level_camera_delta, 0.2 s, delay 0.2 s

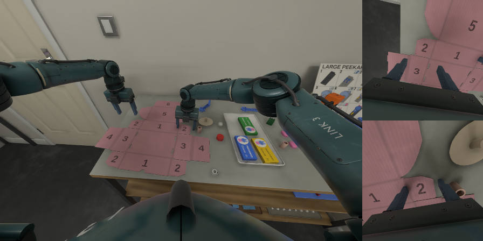R 25 471 456, -3 100 1, 99 4 -15, 76. L -267 378 468, 5 100 -2, 99 -6 -14, 76. Base. Head 0 43. Camera 485, 0 68 73, 100 0 0

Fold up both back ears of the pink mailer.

R500507500500500501500 L513567533501501499500 B500500500 E501500
